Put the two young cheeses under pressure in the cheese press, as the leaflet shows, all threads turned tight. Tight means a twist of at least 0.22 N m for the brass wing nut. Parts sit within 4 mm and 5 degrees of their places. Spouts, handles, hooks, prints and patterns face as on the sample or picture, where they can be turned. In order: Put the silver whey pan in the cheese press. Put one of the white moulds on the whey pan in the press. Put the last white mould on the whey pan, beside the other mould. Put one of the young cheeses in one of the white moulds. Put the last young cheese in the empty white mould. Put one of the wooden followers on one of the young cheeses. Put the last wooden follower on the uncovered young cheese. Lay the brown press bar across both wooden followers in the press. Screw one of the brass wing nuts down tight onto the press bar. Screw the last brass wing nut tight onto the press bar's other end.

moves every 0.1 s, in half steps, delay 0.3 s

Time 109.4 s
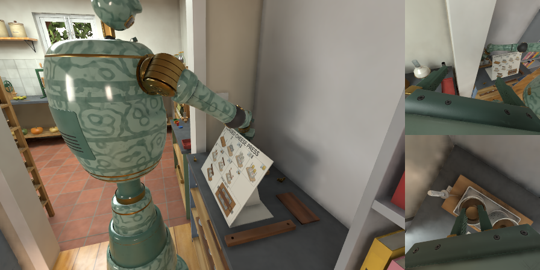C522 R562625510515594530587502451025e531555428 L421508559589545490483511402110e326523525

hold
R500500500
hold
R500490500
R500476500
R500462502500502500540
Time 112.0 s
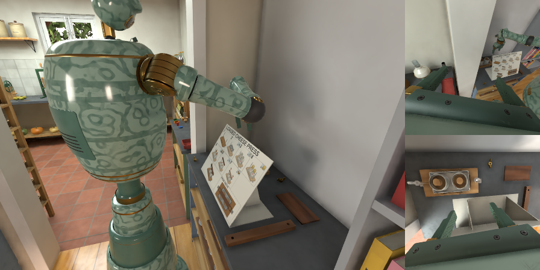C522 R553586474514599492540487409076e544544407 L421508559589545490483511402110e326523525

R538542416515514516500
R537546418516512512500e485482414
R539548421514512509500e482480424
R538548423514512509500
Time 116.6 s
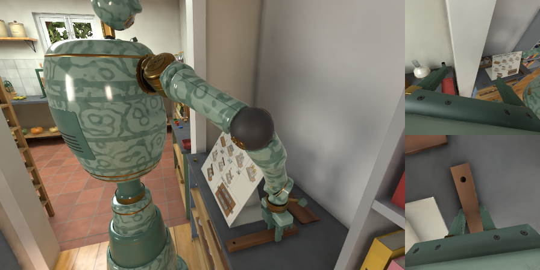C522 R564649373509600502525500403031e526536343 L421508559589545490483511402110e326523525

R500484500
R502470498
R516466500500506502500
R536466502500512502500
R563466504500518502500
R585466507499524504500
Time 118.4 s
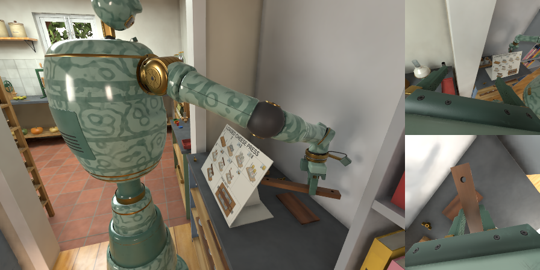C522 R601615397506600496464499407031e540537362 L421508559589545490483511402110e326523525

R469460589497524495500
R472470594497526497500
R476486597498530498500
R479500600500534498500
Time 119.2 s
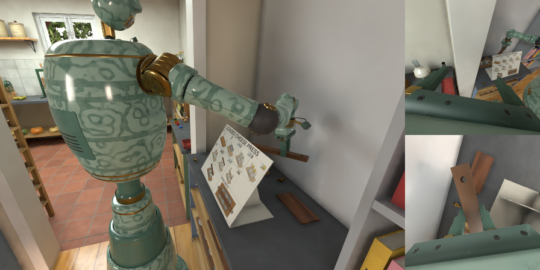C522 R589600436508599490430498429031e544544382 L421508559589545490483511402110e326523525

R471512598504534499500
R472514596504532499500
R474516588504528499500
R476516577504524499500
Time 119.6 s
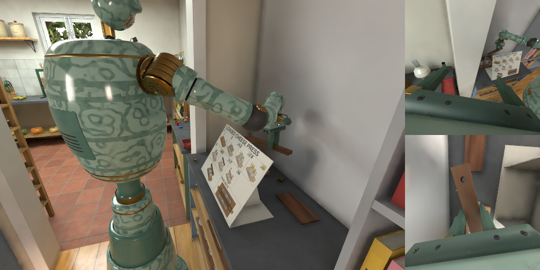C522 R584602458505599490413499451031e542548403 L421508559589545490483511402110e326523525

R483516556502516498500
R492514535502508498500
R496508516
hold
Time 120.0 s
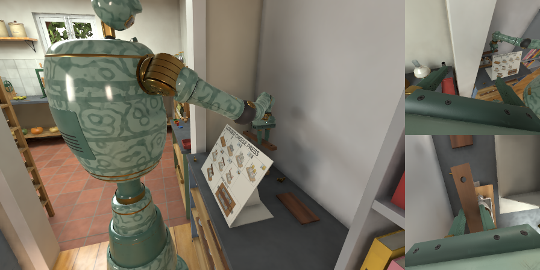C522 R578606478502600491404500471031e537548422 L421508559589545490483511402110e326523525

hold
hold
hold
hold
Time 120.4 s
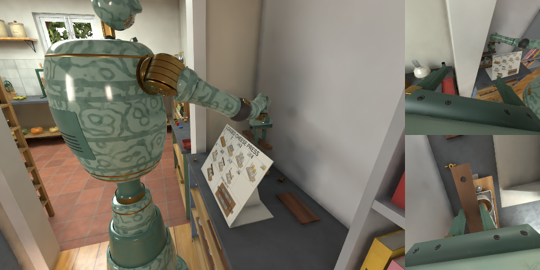C522 R576608483503600492403500475031e535548427 L421508559589545490483511402110e326523525

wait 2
R490498506
R478500514
R469502518
R466502521502500502500
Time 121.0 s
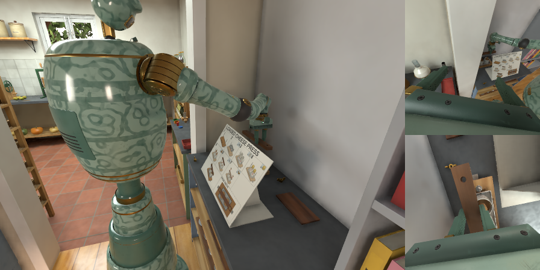C522 R576608483503600492403500475031e535548427 L421508559589545490483511402110e326523525

R471504518
R481506512
R491508504
R498510500
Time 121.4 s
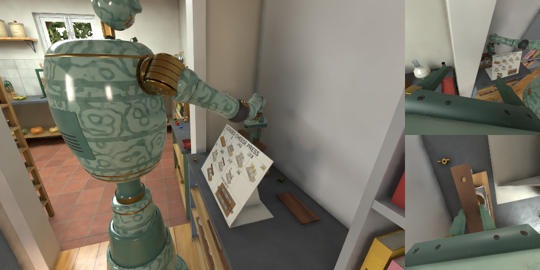C522 R570609487502600492403500475031e534550428 L421508559589545490483511402110e326523525

R500510500
R498510500
R498510500
R500508500
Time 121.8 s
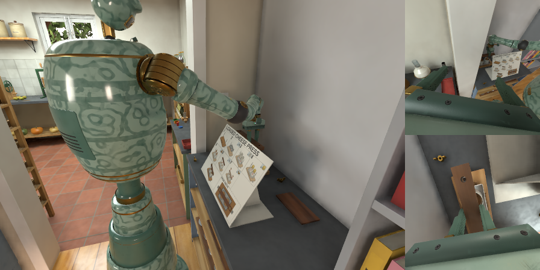C522 R568611489501600493403499475031e533551429 L421508559589545490483511402110e326523525

hold
hold
hold
hold
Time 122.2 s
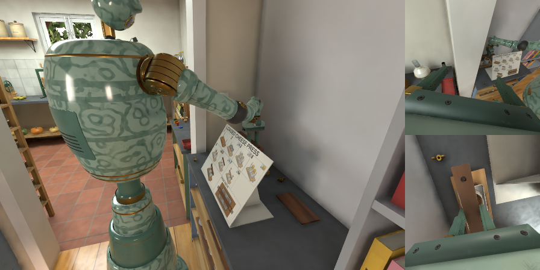C522 R568613489501600492403499475031e532551429 L421508559589545490483511402110e326523525

hold
R498498500
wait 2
R498486500
R500474498
R507474495
R515480489
R524488483
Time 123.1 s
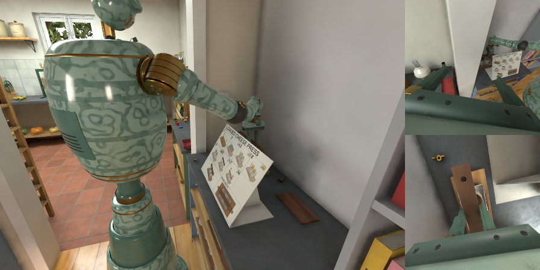C522 R568612488502600492403500475031e532551429 L421508559589545490483511402110e326523525

R531494480
R531498480
R524498483498500498500
R512498491
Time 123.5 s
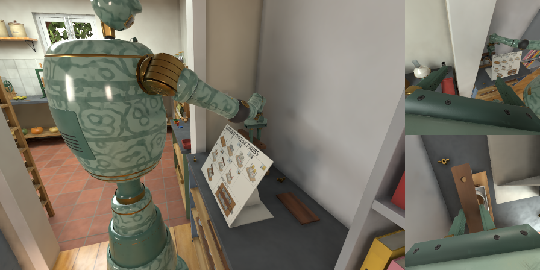C522 R571608486501600492403499475031e534549428 L421508559589545490483511402110e326523525

hold
R500498500
hold
hold
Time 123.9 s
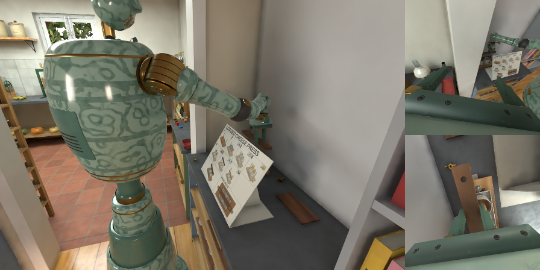C522 R576608483502600491403500475031e535548427 L421508559589545490483511402110e326523525

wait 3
R490500506
R479500512502500500500
R469500518
R467502519
R474504517502500500500
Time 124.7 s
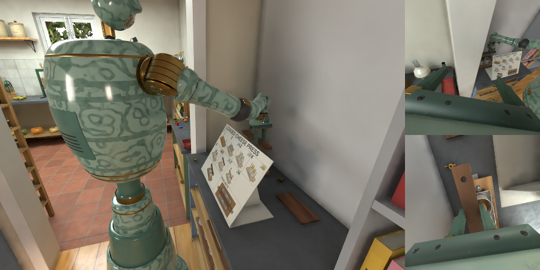C522 R576608484502600491403500475031e535548427 L421508559589545490483511402110e326523525

R481506512
R491508504
R498508500
R498508500
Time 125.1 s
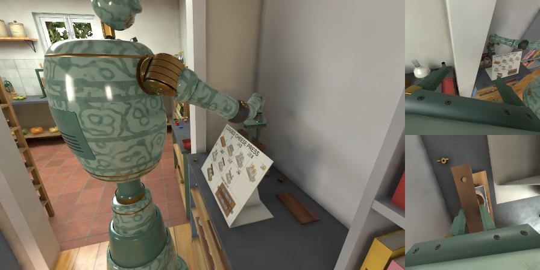C522 R569609488502600493403500475031e534550428 L421508559589545490483511402110e326523525

R498508500
R500508498
R500508498
R500504500
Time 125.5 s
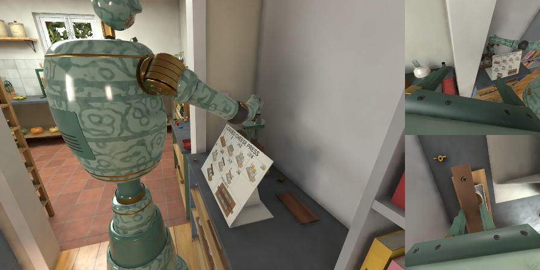C522 R568611488502600493403500475031e533551428 L421508559589545490483511402110e326523525

hold
R500498500
hold
R500500500
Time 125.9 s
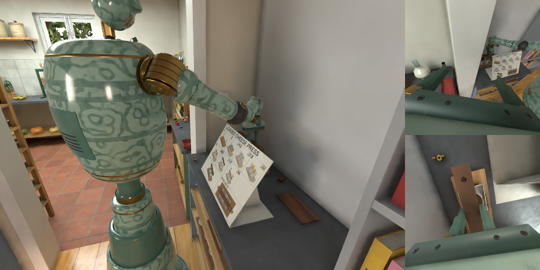C522 R568613488502600493403500475031e532552429 L421508559589545490483511402110e326523525

R500510500
R498520500
R498526500
R500526498
R500522500
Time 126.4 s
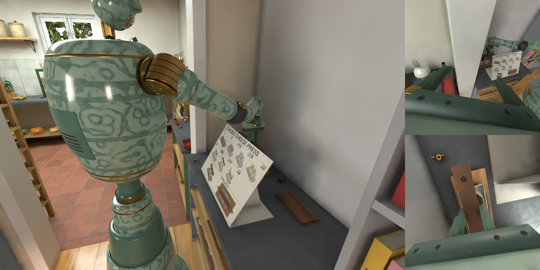C522 R568614488502600493403500475031e532552429 L421508559589545490483511402110e326523525

R500516500
R500508500
hold
hold
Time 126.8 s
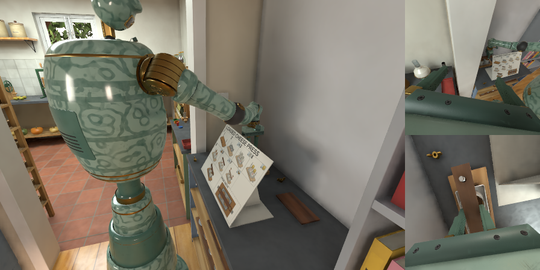C522 R568620488502600493403500475031e530553431 L421508559589545490483511402110e326523525

R498498498500500500513
hold
hold
R500500500
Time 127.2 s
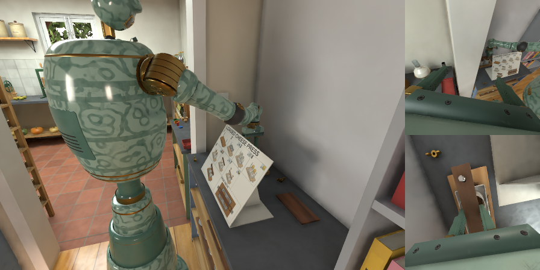C522 R568621489502600493403500475036e530553431 L421508559589545490483511402110e326523525

R500498500
R500484500
R500468500500500500492
R498452502
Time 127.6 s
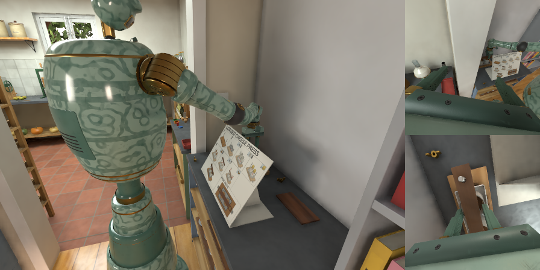C522 R568621488502600493403500475044e530553431 L421508559589545490483511402110e326523525

R492440506500502500500
R477428519500504500500
R462424532502506500500
R442442546502506500500
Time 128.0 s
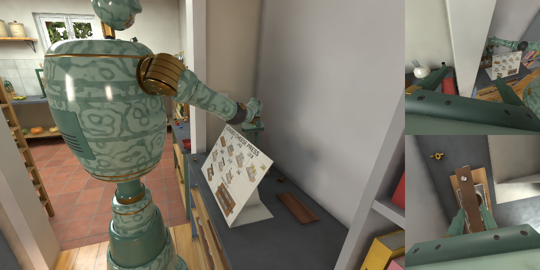C522 R568612489502600493403500475036e532552429 L421508559589545490483511402110e326523525

R427468557502506502500
R419492559502506502500
R416512555502506500500
R413528542502504500500
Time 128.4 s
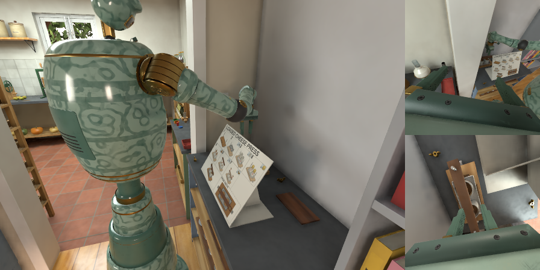C522 R557599497502600495402501479036e532550431 L421508559589545490483511402110e326523525

R411540531502504500500
R413550521502504500500
R414554515504504501500
R414558509504504501500
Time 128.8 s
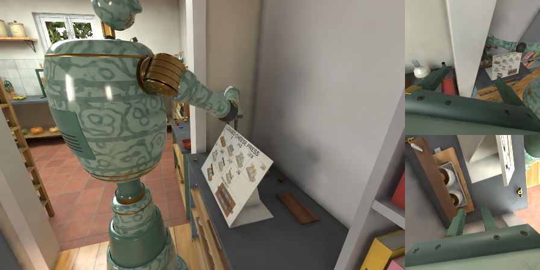C522 R538602508501600496401500483036e525552439 L421508559589545490483511402110e326523525

R417562504502504500500
R418564500502504500500
R418564498502504500500
R422564499502504500500
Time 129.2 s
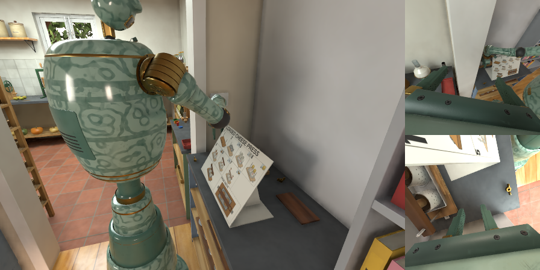C522 R519615511500600497401500487036e517560440 L421508559589545490483511402110e326523525

R423564497502504500500
R427560498
R437552498502502500500
R453538498502502500500
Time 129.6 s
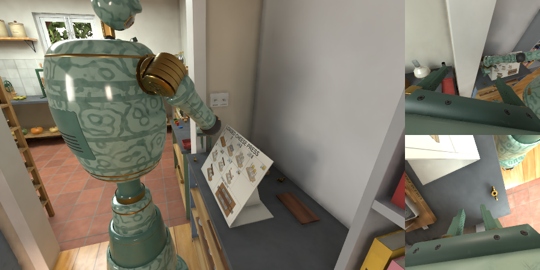C522 R501630511500600498401500490036e508567440 L421508559589545490483511402110e326523525

R470524497502502500500
R486512499502502500500
hold
R500498500
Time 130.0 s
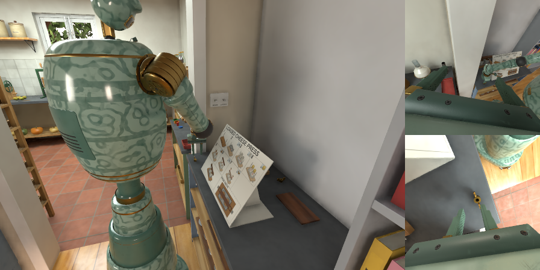C522 R489640511500600499400500492036e500571441 L421508559589545490483511402110e326523525

hold
hold
R499500496500494500500
R496502491500488500500
R492506488500482500500
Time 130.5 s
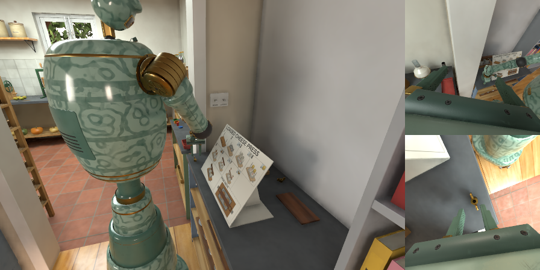C522 R488641511500600500400500493036e499572440 L421508559589545490483511402110e326523525

R493510486500478500500
R494516488500484502500
R495524493500492502491
R498528498
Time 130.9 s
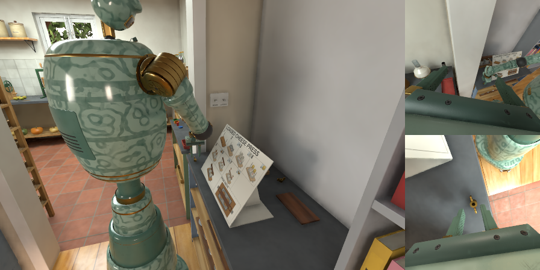C522 R487642509500600500402500482036e499573439 L421508559589545490483511402110e326523525

R500526500
R500514500
hold
hold
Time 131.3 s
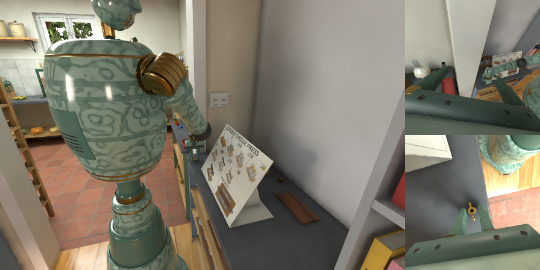C522 R486648508499600500403499476027e498573438 L421508559589545490483511402110e326523525

R500498498500500500473
hold
R500500500
hold
hold
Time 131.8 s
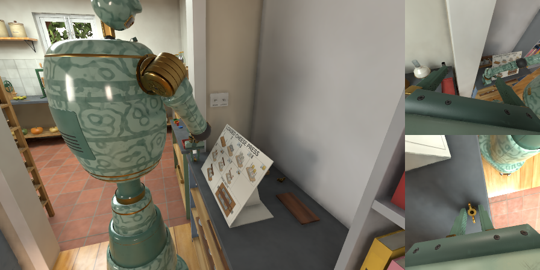C522 R486649508499600500403499476019e497573439 L421508559589545490483511402110e326523525

hold
R500486500e513496499
R500470500
R506458499500496500500
R512448501500494500500
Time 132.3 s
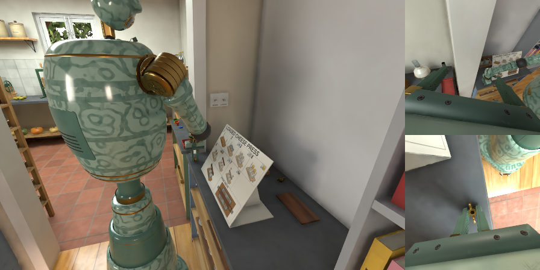C522 R486648508499600500403499476017e497573439 L421508559589545490483511402110e326523525

R530438505500490498500
R548428507500484498500
R562426508498482498500
R570428508498480498500
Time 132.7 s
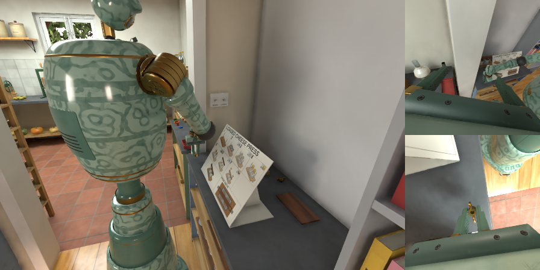C522 R488638508500600500404500473017e502572437 L421508559589545490483511402110e326523525

R572430506500478500500
R574434507500476500500
R577436503500474500500
R580438502500474502500
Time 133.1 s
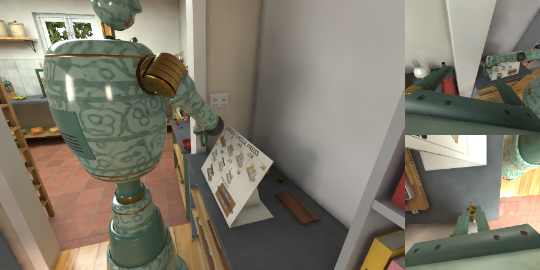C522 R502622510502600501409502459017e511567437 L421508559589545490483511402110e326523525

R582440498499472504500
R584446491497470503500
R586452483497470503500
R585458476497468503500
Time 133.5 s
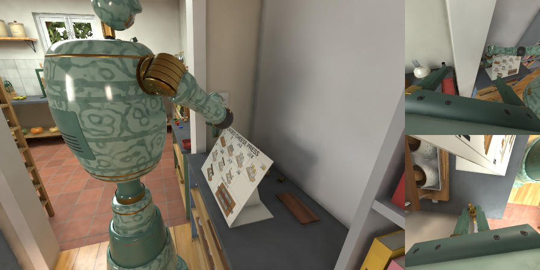C522 R520608511500600501419501441017e520559437 L421508559589545490483511402110e326523525

R586474464499468504500
R585490452500468500500
R578508438500470498500
R569518432500472498500
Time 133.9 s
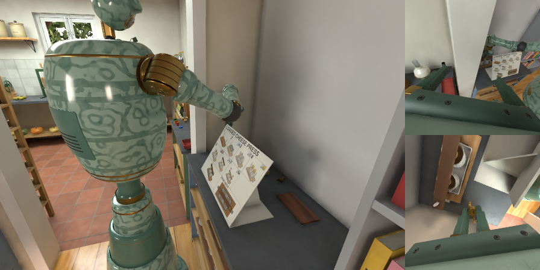C522 R539598507498600500436498423017e528551436 L421508559589545490483511402110e326523525

R564526428500474498500
R562530428498476500500
R554528432498476500500
R546526441500478498500
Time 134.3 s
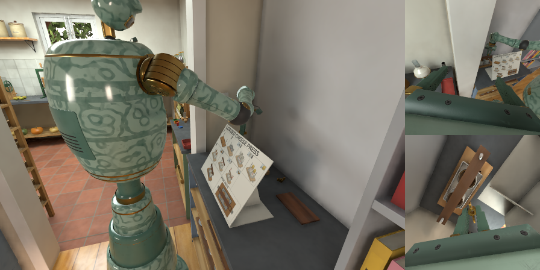C522 R556600493499600500455500411017e535551425 L421508559589545490483511402110e326523525

R534520459500484498500
R522512474500490500500
R511506488500494500500
hold
